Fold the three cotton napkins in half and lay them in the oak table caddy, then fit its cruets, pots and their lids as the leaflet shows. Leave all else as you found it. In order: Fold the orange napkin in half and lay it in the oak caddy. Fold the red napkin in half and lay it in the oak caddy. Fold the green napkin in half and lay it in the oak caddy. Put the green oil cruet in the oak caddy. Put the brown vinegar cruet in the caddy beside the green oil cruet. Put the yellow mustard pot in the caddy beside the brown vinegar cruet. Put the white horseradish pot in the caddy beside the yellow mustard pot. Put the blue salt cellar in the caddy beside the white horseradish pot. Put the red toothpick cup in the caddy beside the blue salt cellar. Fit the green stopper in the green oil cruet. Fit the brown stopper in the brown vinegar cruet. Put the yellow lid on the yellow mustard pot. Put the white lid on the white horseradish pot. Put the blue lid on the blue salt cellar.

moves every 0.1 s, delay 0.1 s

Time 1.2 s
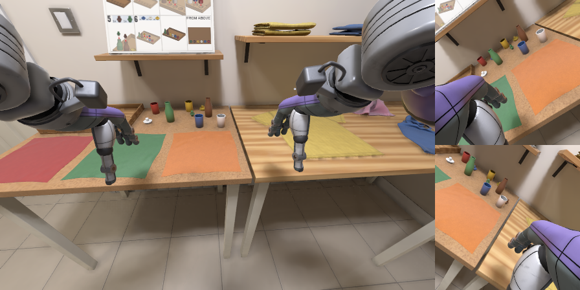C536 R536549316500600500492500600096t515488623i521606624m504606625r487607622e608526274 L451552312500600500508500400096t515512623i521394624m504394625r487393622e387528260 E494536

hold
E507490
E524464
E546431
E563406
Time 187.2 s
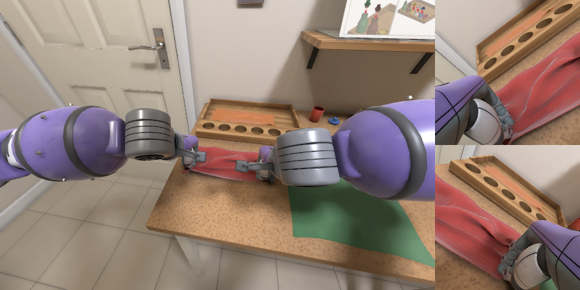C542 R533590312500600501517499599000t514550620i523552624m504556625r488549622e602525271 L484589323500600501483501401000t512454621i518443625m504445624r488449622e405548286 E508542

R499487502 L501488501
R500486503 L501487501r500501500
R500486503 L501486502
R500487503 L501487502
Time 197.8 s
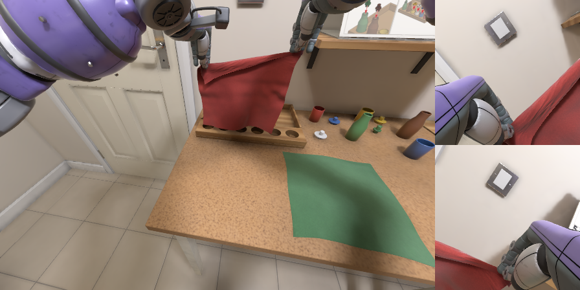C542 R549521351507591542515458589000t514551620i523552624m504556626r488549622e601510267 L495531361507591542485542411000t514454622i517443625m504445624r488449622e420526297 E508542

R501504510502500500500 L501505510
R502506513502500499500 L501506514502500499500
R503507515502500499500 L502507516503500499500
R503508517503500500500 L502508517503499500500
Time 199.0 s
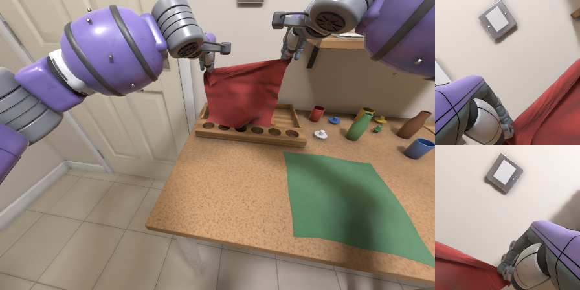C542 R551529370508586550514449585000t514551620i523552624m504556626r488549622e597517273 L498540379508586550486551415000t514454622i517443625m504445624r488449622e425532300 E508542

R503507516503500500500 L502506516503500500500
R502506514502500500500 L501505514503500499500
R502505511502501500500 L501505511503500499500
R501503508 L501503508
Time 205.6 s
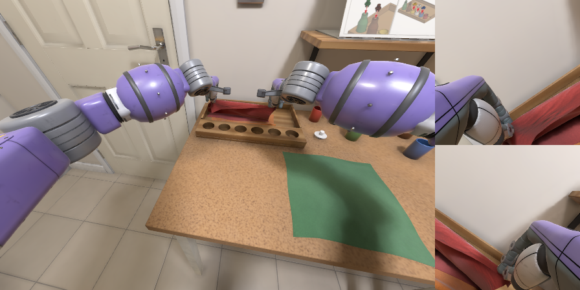C542 R552568373506592538516462591000t514551620i523552624m504556626r488549622e596533276 L499572391506592538484538409000t514454622i517443625m504445624r488449622e434544302 E508542

hold
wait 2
R500497501 L500498501
R500495502 L500496501501500500500
R501490505501500500500 L500493502
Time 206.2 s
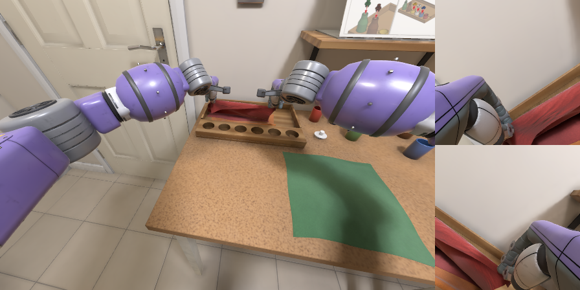C542 R552568373506593537515463591000t514551620i523552624m504556626r488549622e596532276 L499572391506593537485537408000t514454622i517443625m504445624r488449622e435543302 E508542

R501486508502500500500 L500490503502500500500
R501480511502500500500 L501485504502500499500
R502475512502500500500 L501481504502500499500
R502474510503500500500 L501480504502500500500
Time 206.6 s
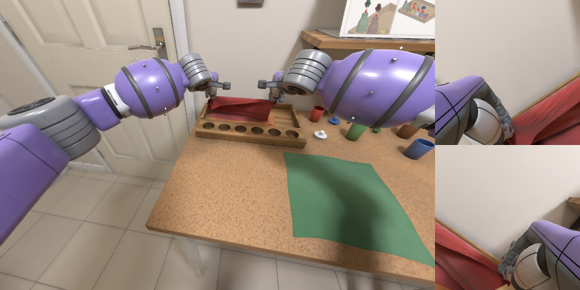C542 R552562376506592539515461591000t514551620i523552624m504556626r488549622e594530278 L499568392506592539485539409000t514454622i517443625m504445624r488449622e435542302 E508542

R501473509503500499500 L501479503503500500500
R501473507502500499500 L500478501
R501472504503500499500 L499477501502500499500e498488500
R500472501503500500500 L500476500503500499500e498487500
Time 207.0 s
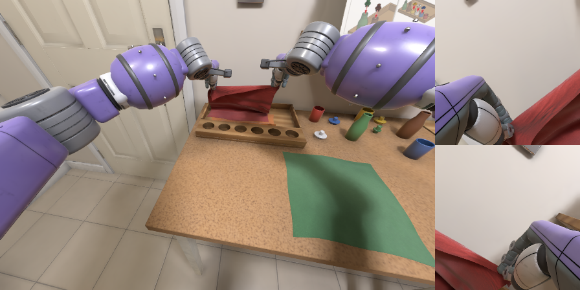C542 R552551381507591542515458589000t514551620i523552624m504556626r488549622e592525279 L500558394507591542485543411000t514454622i517443625m504445624r488449622e436538303 E508542

R500470500503500500500 L500473498503500500500
R500466499503500499500 L500470497503500500500
R500465499503500499500 L499468496
R500465499 L499468495502500499500
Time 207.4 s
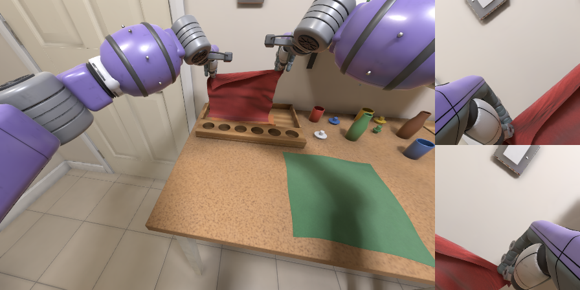C542 R553538381508589546515454587000t514551620i523552624m504556626r488549622e591520278 L500547393507589546485546413000t514454622i517443625m504445624r488449622e435533303 E508542

R500468498502501500500 L499471494503500500500
R500472498502501500500 L499474493
R500478497502500500500 L499479491501500500500e496489498
R500485495 L498486490e494490498
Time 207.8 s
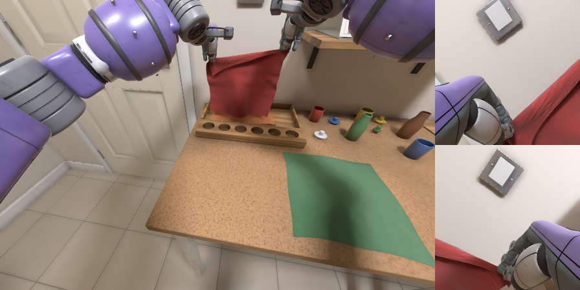C542 R552524380508587548515451586000t514551620i523552624m504556626r488549622e590514278 L499534391508587549485549414000t515454622i517443625m504445624r488449622e435528303 E508542

R499492492499500500500 L497492487499500500500
R498495484496500500500 L497495482496500501500
R497495476494500501500 L497495476494500501500
R497496469492500501500 L496496470492500501500
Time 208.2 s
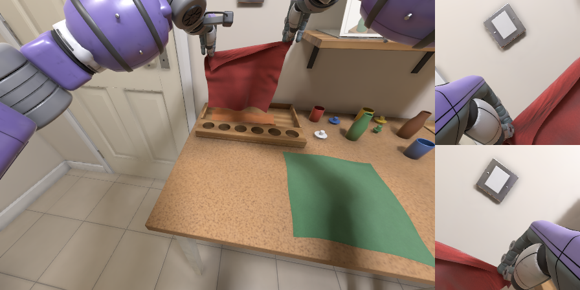C543 R552519376508588547515452587000t514551620i523552624m504556626r488549622e591512276 L498530385508588547485548413000t515454622i517443625m504445624r488449622e431525301 E508542

R496498468491500501500 L496497469491500502500
R496499468491500501500 L496498470491500502500
R496499470491500502500 L496500470491500502500e490493495
R496499472492500502500 L496501472492500501500e492494496
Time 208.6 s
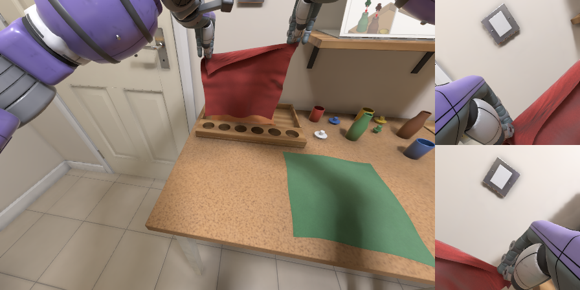C542 R550519362506593537516463592000t514551620i523552624m504556626r488549622e595509272 L497529372506593536485537408000t515454621i517443625m504445624r488449622e428523300 E508542

R496501473492500501500 L496501473493500501500e492495496
R497503473492500501500 L496502474493500501500e494496497
R497504473492500501500 L496503473492500502500e494497497
R497504473493500501500 L497504474492500502500e494497497
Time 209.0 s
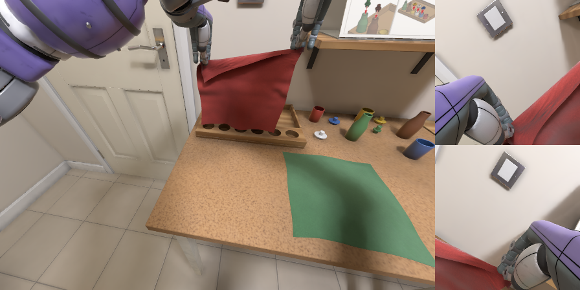C542 R548519350504596526516474595000t514551620i523552624m504556626r488549622e598507269 L495530359504596527484527405000t515453621i517443626m504445624r488449622e424521298 E508542

R497504475493500501500 L497505475493500501500
R497505479494500501500 L497505478494500501500
R497504483495500500500 L497504483495500501500
R499503488497500500500 L498503489
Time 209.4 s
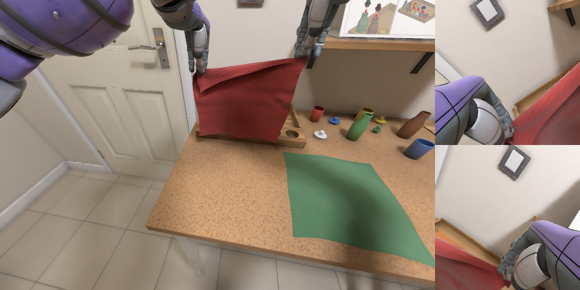C542 R547521339503598517516483597000t514551620i523552624m504556626r488549622e600506267 L493532348503598517484517403000t515453621i517443626m504445624r488449622e422520297 E508542

R500502493498500501500 L499502493498500500500
R500501497
hold
hold
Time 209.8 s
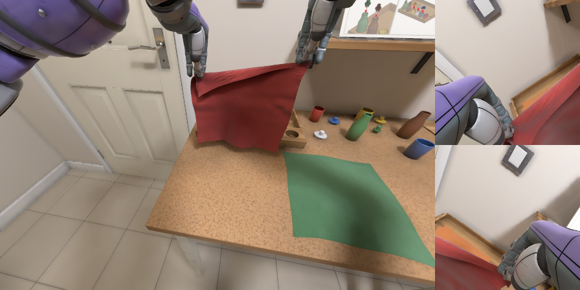C542 R547522335502599514517486598000t514551620i523552624m504556626r488549622e601506266 L493532345503599514484514402000t515453621i517443626m504445624r488449622e421520297 E508542

hold
B495500500
B482501500
B466502500
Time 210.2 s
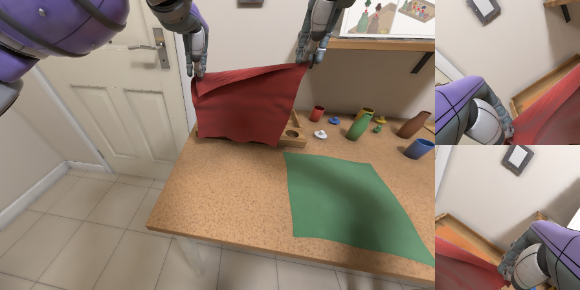C543 R546522335502599514516486598000t514551620i523552624m504556626r488549622e601506265 L493533344502599514484514402000t515453621i517443626m504445624r488449622e421520296 E508542

B454502500
B448502500
B453502500
L500501501 B464502500
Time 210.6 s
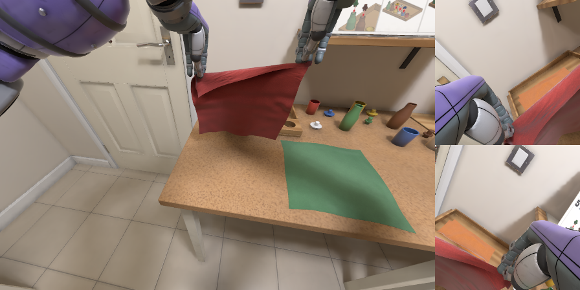C542 R538517330502599514517486598000t514551620i523552624m504556626r488549622e591501260 L484527339503599514483514402000t515453621i517443626m504445624r488449622e412515292 E508542

B481501500
hold
hold
hold
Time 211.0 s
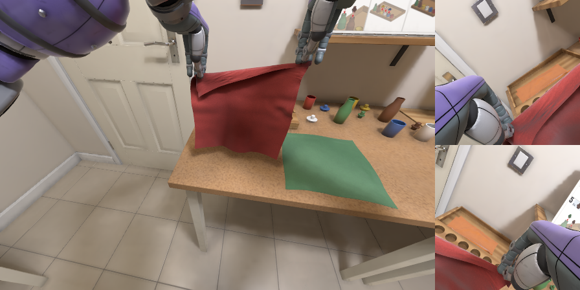C542 R544517334502599514517486598000t514551620i523552624m504556626r488549622e598501265 L491527343503599514483515402000t515453621i517443626m504445624r488449622e419515297 E508542

hold
hold
hold
hold
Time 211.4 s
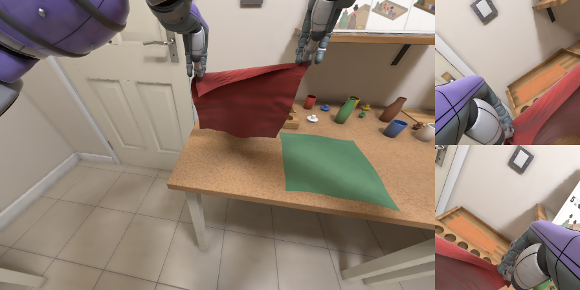C542 R544517334502599514517486598000t514551620i523552624m504556626r488549622e598501264 L490527343503599514483514402000t515453621i517443626m504445624r488449622e418515296 E508542

hold
hold
hold
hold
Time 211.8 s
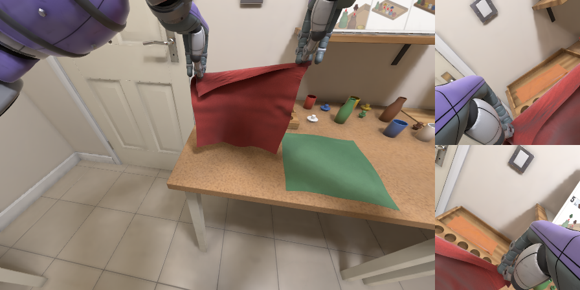C542 R544517334502599514517486598000t514551620i523552624m504556626r488549622e598501264 L490527343503599514483514402000t515453621i517443626m504445624r488449622e418515296 E508542

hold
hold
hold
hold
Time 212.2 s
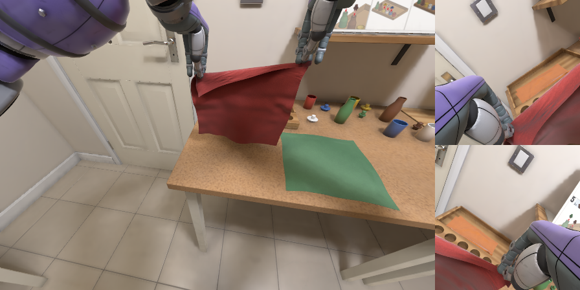C542 R544517334502599514517486598000t514551620i523552624m504556626r488549622e598501264 L490527343503599514483514402000t515453621i517443626m504445624r488449622e418515296 E508542

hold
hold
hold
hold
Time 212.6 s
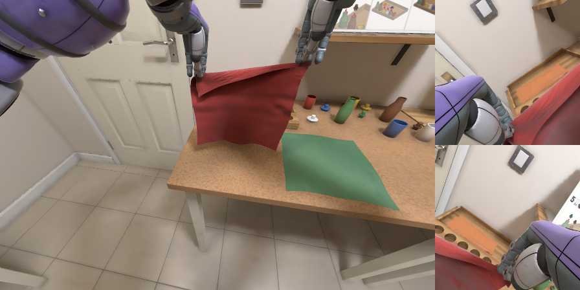C542 R544517334502599514517486598000t514551620i523552624m504556626r488549622e598501264 L490527343503599514483514402000t515453621i517443626m504445624r488449622e418515296 E508542

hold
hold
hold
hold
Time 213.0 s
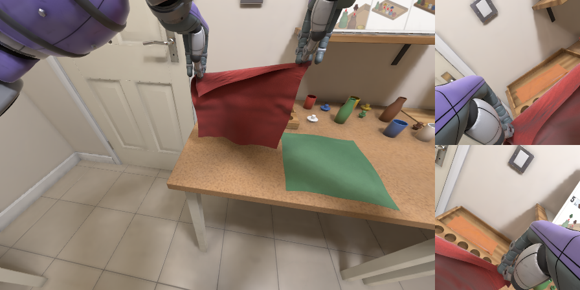C542 R544517334502599514517486598000t514551620i523552624m504556626r488549622e598501264 L490527343503599514483514402000t515453621i517443626m504445624r488449622e418515296 E508542

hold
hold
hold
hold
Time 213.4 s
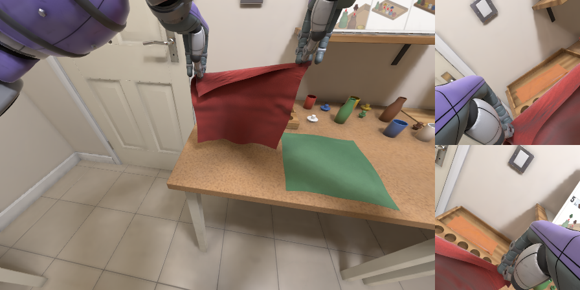C542 R544517334502599514517486598000t514551620i523552624m504556626r488549622e598501264 L490527343503599514483514402000t515453621i517443626m504445624r488449622e418515296 E508542

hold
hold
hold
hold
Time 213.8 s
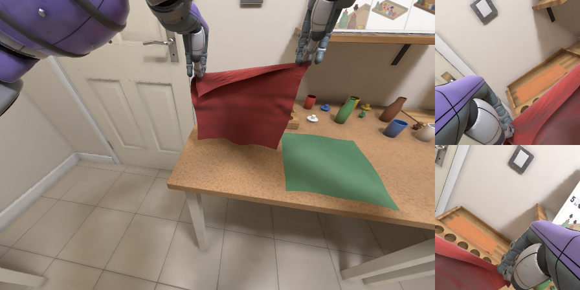C542 R544517334502599514517486598000t514551620i523552624m504556626r488549622e598501264 L490527343503599514483514402000t515453621i517443626m504445624r488449622e418515296 E508542

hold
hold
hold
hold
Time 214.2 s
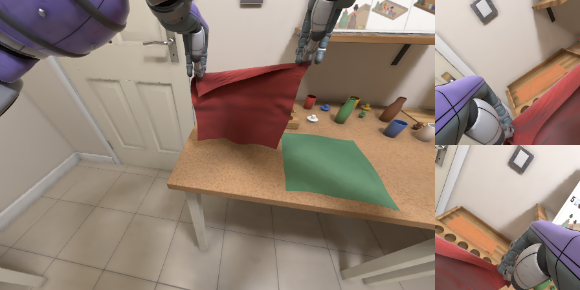C542 R544517334502599514517486598000t514551620i523552624m504556626r488549622e598501264 L490527343503599514483514402000t515453621i517443626m504445624r488449622e418515296 E508542

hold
R499500498 L499500498
R497500496 L497501496
R495501492499500500500 L495501493499500500500
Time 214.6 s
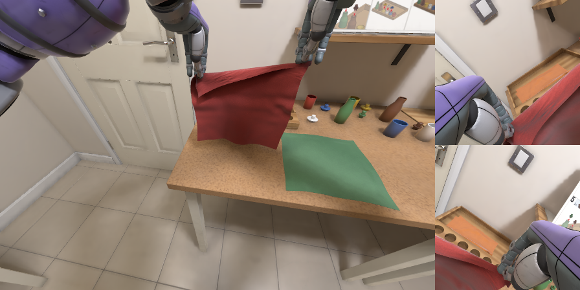C542 R544517333502599514517486598000t514551620i523552624m504556626r488549622e598501264 L490527343502599514483514402000t515453621i517443626m504445624r488449622e418515295 E508542

R493502489498500500500 L493502490498500500500
R491502484497500500500 L491503485497500501500
R489503481497500500500 L489504481497500501500
R490504480497500500500 L490504480497500501500
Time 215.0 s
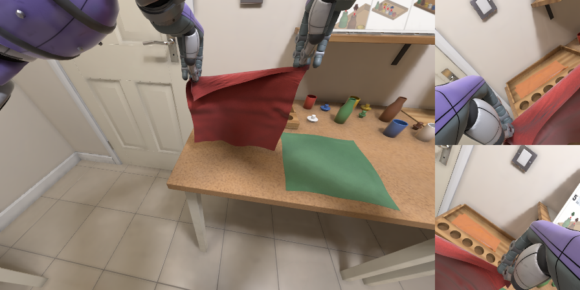C542 R541518329502599512517488598000t514551620i523552624m504556626r488549622e598500264 L487528338502599512483512402000t515453621i517443626m504445624r488449622e415516294 E508542

R491505479497500501500 L491505480497500501500
R493505479497500501500 L493505480496500501500
R494506479496500500500 L493506479496500500500
R496506478496500500500 L495506478496500500500e492499495
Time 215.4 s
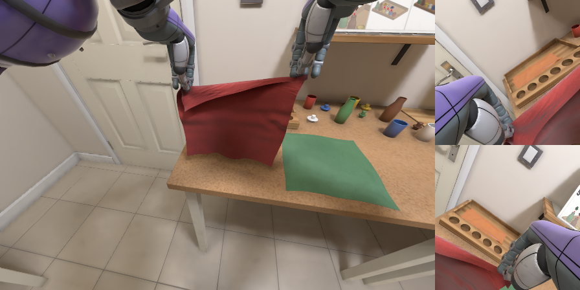C542 R537520320501600508517492598000t514551620i523552624m504556626r488549622e598500264 L484530329501600507483508402000t515453621i517443626m504445624r488449622e411516292 E508542

R496506477496500501500 L496506477496500501500e492493494
R497507478496500501500 L497507477496500501500e492490492
R498508481496500500500 L497509479496500501500e491494493
R499511493497500500500 L498511492
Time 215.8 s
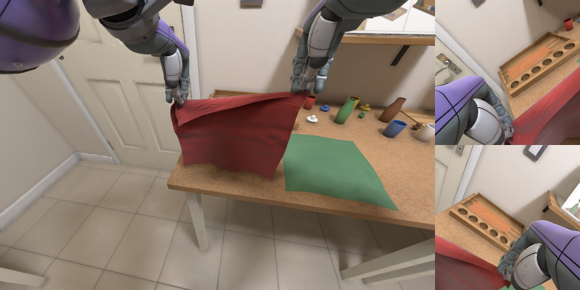C542 R535523310500600503517497599000t514551620i523552624m504556626r488549622e599500262 L482534320500600502483502401000t515453621i517443626m504445624r488449622e407515289 E508542

R501513506 L501512505
R503513516 L502513515
R503512520 L503513520
R503511521 L503511522
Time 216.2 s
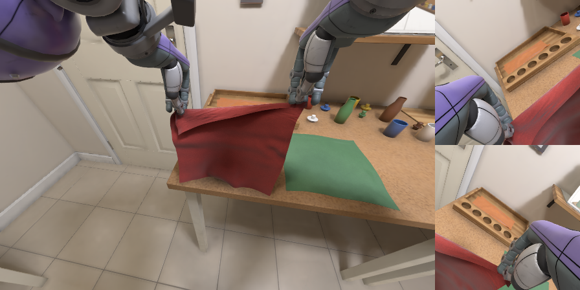C542 R535527311500600500517500599000t514551620i523552624m504556626r488549622e600502263 L482538320500600500483500401000t515453621i517443626m504445624r488449622e407516289 E508542

R503510522 L503510522
R503510521 L503510522
R503511520 L502511520
R503512520 L502512519
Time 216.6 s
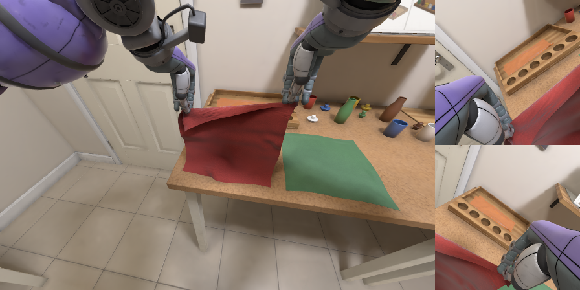C542 R536532320500600500517500599000t514551620i523552624m504556626r488549622e599505266 L483543329500600500483500401000t515453621i517443626m504445624r488449622e409519291 E508542

R502513519e498505504 L502513519
R502514518 L503514519
R503515518 L502515518
R503513514 L502514514
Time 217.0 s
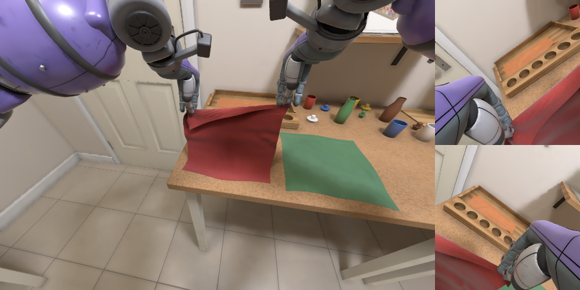C542 R537538328500600500517500599000t514551620i523552624m504556626r488549622e598508268 L484548337500600500483500401000t515453621i517443626m504445624r488449622e411523292 E508542

R502510511 L501510511
R501507507 L501507507
R500504505 L501505504
R500502502 L500502502
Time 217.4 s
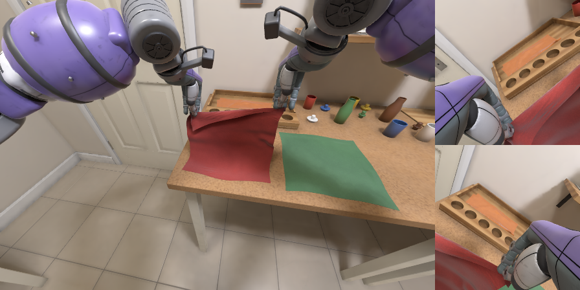C542 R538542333500600500517500599000t514551620i523552624m504556626r488549622e597511269 L485553342500600500483500401000t515453621i517443626m504445624r488449622e412525293 E508542

hold
hold
hold
L500500500
